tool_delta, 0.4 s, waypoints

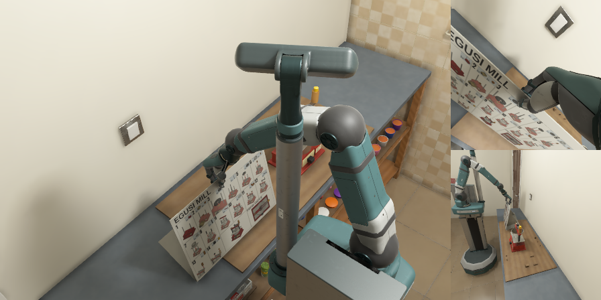R -108 1067 910, 10 99 -8, -75 13 65, 0, tips 15 39 124, 23 52 125, 6 51 126. Base. Camera 1378, -6 71 70, 100 8 0

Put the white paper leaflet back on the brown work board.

R500500499501500500500t502515494i499494497m500493497 B589500500
